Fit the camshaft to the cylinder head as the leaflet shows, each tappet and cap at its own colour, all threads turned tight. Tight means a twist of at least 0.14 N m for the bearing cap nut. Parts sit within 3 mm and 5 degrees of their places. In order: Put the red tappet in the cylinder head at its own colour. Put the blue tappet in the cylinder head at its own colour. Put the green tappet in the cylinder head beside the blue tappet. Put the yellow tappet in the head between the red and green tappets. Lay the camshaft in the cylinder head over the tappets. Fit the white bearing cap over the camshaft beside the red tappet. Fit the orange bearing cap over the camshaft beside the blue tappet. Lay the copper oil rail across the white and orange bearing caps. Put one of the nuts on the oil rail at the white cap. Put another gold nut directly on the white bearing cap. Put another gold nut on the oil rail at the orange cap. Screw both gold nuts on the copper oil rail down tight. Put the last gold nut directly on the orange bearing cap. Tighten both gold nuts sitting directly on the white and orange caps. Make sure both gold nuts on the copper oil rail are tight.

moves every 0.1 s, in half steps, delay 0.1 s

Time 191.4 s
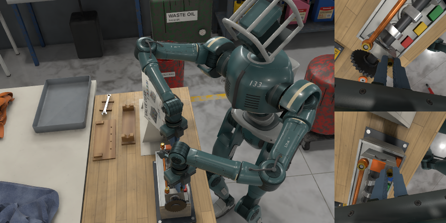C543 R497771488500600500578500563013e469693552 L503772432500600501587500549012e576725413

R500500500500430500500 L500500492497608503500
R500500500501408499500 L497500491497606503500
R500500497501394499500e499502501 L497500491498608504500
R500500497500388500500 L497500491498608504500
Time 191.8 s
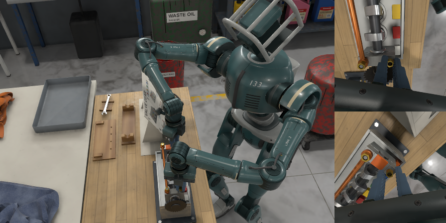C543 R497771488500600500532500595021e469694553 L504772432501600501593499464012e576723413

R499502499500388500500 L497500491498608504500
R499502499500388500500 L496500493498608504500
R499500499500390500500 L495498491498606504500
R500500500500390500500e500502500 L494498494500600506500
